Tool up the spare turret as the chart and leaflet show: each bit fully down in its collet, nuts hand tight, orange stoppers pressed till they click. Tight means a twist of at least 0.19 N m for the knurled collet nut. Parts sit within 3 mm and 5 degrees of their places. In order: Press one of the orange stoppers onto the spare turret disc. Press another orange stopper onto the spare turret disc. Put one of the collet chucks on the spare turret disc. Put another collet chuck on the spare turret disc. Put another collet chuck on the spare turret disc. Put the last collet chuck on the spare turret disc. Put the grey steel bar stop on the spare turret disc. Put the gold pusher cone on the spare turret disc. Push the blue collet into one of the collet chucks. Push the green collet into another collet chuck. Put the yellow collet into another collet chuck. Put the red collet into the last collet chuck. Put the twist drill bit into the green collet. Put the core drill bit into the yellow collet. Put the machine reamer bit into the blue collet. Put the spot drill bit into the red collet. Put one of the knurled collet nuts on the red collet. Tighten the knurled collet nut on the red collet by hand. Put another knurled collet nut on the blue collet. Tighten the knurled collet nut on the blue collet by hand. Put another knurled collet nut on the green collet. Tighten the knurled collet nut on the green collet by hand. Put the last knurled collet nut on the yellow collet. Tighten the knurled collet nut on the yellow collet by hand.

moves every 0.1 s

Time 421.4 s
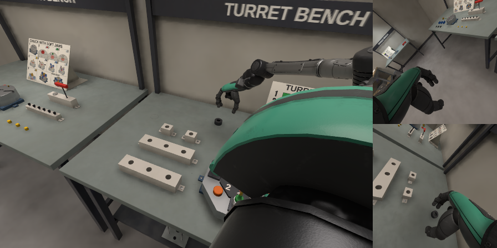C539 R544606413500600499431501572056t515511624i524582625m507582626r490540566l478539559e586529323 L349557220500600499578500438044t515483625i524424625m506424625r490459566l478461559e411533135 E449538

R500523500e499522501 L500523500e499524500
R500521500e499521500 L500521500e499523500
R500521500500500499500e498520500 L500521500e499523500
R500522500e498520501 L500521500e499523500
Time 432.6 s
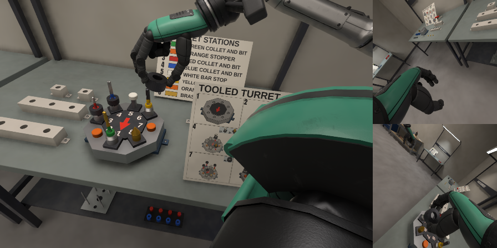C541 R488543333475597497404474490034t515521624i524569625m506570625r490543556l478541551e598525308 L356553216500600499578500437044t515483625i524424625m506424625r490459566l478461559e417532130 E449538

hold
hold
hold
hold
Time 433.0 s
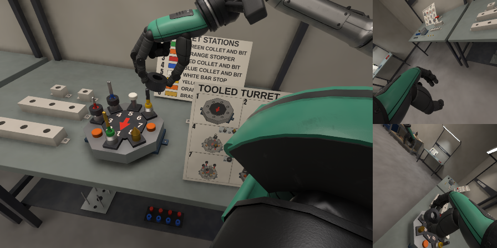C541 R488543333474597497404474490034t515521624i524569625m506570625r490543556l478541551e597525308 L356553216500600499578500437044t515483625i524424625m506424625r490459566l478461559e416532131 E449538

hold
hold
hold
R500481502500495499500
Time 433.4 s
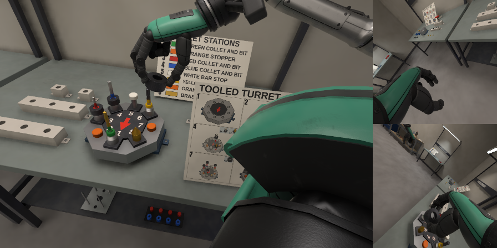C541 R488543333475597497404474490034t515521624i524569625m506570625r490543556l478541551e598525308 L356553216500600499578500437044t515483625i524424625m506424625r490459566l478461559e416532131 E449538

R497463506500490499500
R492456514500487498500
R488462521501485497500
R487474524501482497500
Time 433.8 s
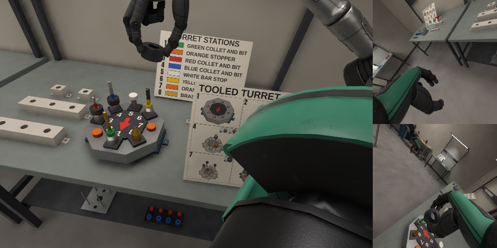C541 R486527338478597494406477473034t515521624i524569625m506570625r490543556l478541551e585528324 L356553216500600499578500437044t515483625i524424625m506424625r490459566l478461559e416532131 E449538

R487484525501481497500
R485492528502480497500
R483496530502480497500
R479500528502480497500
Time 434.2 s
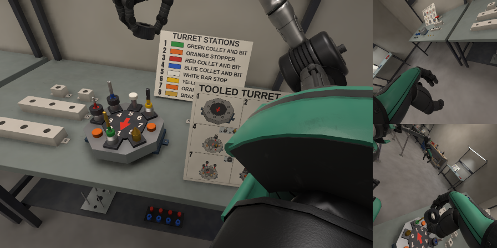C541 R481523348483598491415480451034t515521624i524569625m506570625r490543556l478541551e562533339 L356553216500600499578500437044t515483625i524424625m506424625r490459566l478461559e416532131 E449538

R476500523502480496500
R474500515503480497500
R472500506503480497500e449488505
R470500497504480498500e457483501
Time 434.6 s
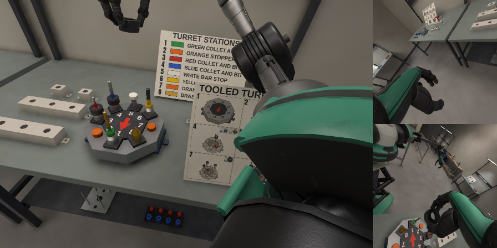C541 R472523357489599489432485428034t515521624i524569625m506570625r490543556l478541551e539531344 L356553216500600499578500437044t515483625i524424625m506424625r490459566l478461559e416532131 E449538

R469500490504480498500e464477498
R469501484504481498500e472477495
R470504481503481499500i498491498m501491498e473478495
R473512482503481499500e478484494
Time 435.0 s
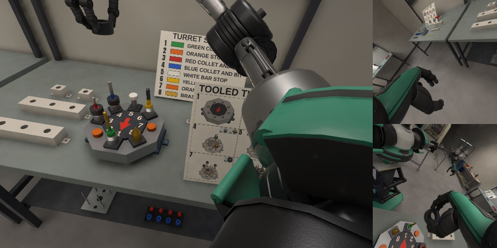C541 R459523352495600492455491411034t515521624i524569625m506570625r490543556l478541551e525522342 L356553216500600499578500437044t515483625i524424625m506424625r490459566l478461559e416532131 E449538

R478521484503481499500e481489495 Le501499499
R481533487503481499500e485497497
R484545488503482499500e488510499
R489552491503483500500e492518502
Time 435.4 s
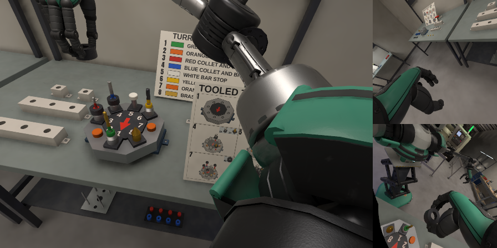C541 R449537345499600496484496401034t515521624i524569625m507571626r490543556l478541551e518521341 L356553216500600499578500437044t515483625i524424625m506424625r490459566l478461559e416532131 E449538

R493554495503484500500e495519502
R497553497502486500500
R499549498502488500500
R500537499501491500500
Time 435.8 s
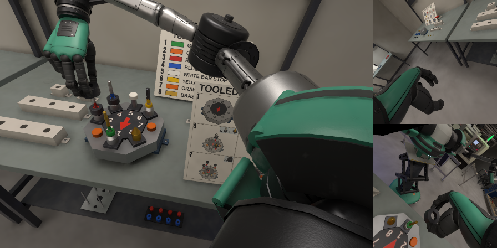C541 R447557344500600499503499400034t515521624i524569625m507571626r490543556l478541551e517529341 L356553216500600499578500437044t515483625i524424625m506424625r490459566l478461559e416532131 E449538

R501524500501494500500
R501511500
hold
hold
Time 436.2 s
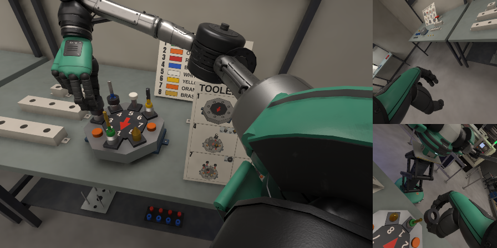C541 R447566344500600500510500401034t515521624i524569625m507571626r490543556l478541551e517532342 L356553216500600499578500437044t515483625i524424625m506424625r490459566l478461559e416532131 E449538

hold
hold
R505507504501500501500
R510515507
R510519506
